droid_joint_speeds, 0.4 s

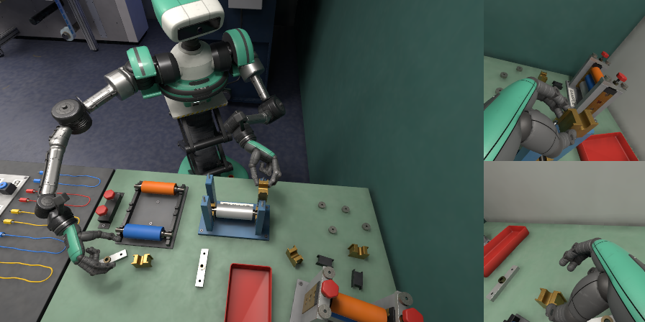R joints 87 68 -86 57 145 -42 -1, 652 -455 116, 27 76 -60, 94 -34 0, 59, tips 15 9 124, 24 84 126, 6 84 125, -10 40 66, -21 39 59. L joints 63 11 -48 96 -10 -85 130, 673 15 225, 79 -45 -41, -49 -87 2, 21, tips 15 -30 123, 23 -66 125, 7 -66 124, -10 -42 56, -22 -41 51. Torso joints 231. Base. Camera 1023 -222 849, -57 27 -78, 41 91 1

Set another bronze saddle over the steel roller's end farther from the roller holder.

[0.00, 0.00, 0.00, 0.00, 0.00, 0.00, 0.00, 0.38, 0.000, 0.000, 0.000, 0.000, 0.000, 0.000, 0.000, 0.000, 0.000, 0.000, 0.000, 0.000, 0.000, 0.000, 0.000, -0.20, 0.04, -0.06, -0.02, -0.14, 0.15, 0.12, 0.93, 0.000, 0.000, 0.000, 0.000, 0.000, 0.000, 0.000, 0.000, 0.000, 0.000, 0.000, 0.000, 0.000, 0.000, 0.000, 0.000, 0.000, 0.000, 0.000]
